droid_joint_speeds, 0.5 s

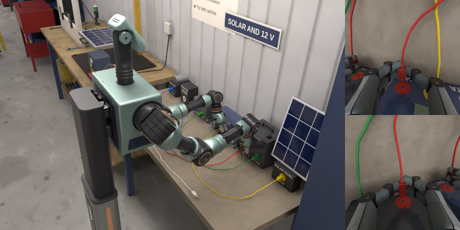R joints 37 -11 63 8 -93 -83, 623 -71 917, 9 31 -95, -2 95 31, 8, tips 0 -14 144, 12 8 145, -12 12 146. L joints 38 -10 63 9 -94 -85, 621 80 917, 7 -30 -95, 5 95 -29, 8, tips 0 13 144, 12 -10 146, -12 -13 146. Torso joints 795. Base. Camera -334 -1079 1964, 41 75 -52, 87 -49 -1

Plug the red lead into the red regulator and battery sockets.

[0.15, 0.02, -0.24, 0.03, 0.09, -0.01, 1.00, 0.000, 0.000, 0.000, 0.000, 0.000, 0.000, 0.000, 0.000, 0.000, 0.13, 0.03, -0.21, 0.06, 0.09, -0.01, 1.00, 0.000, 0.000, 0.000, 0.000, 0.000, 0.000, 0.000, 0.000, 0.000, 0.000, 0.000, 0.000, 0.000]
